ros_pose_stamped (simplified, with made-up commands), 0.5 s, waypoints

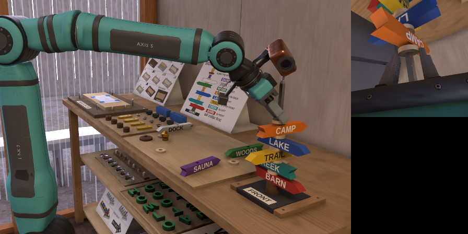R 545 -435 1050, 58 -34 -74, 50 87 0, 35. Camera -241 -982 1288, 61 75 -26, 78 -62 1
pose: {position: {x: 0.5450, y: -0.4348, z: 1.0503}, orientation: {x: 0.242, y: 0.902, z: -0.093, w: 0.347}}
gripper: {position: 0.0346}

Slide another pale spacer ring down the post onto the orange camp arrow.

pose: {position: {x: 0.5451, y: -0.4344, z: 1.0441}, orientation: {x: 0.242, y: 0.902, z: -0.093, w: 0.346}}
gripper: {position: 0.0576}
